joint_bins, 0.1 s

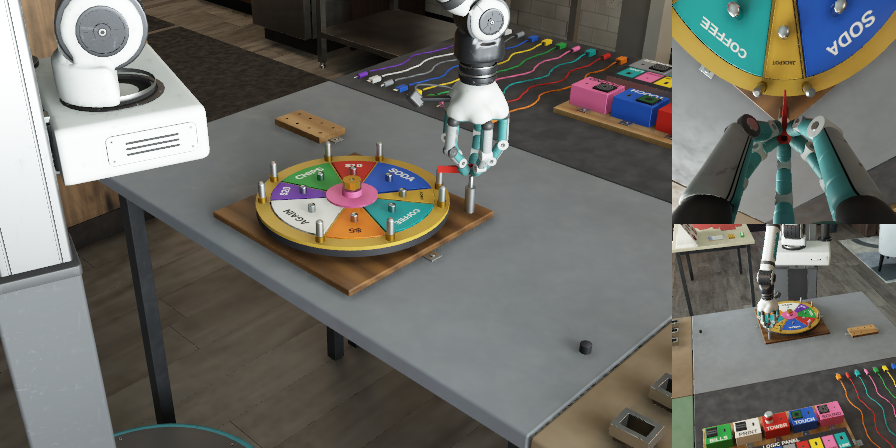R joints 10 42 98 0 40 -19, 610 -93 100, 0 -1 -100, 99 16 0, 12, tips 0 -15 146, 15 -4 146, 8 11 146, -8 11 146, -13 -4 146. Torso joints 733. Base. Camera -118 -1170 725, 35 79 -50, 91 -42 -2

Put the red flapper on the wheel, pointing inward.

128 129 128 128 128 128 0 128 128 128 128 128 128 128 128 128 128 128 128 128 128 128 128 128 128 128
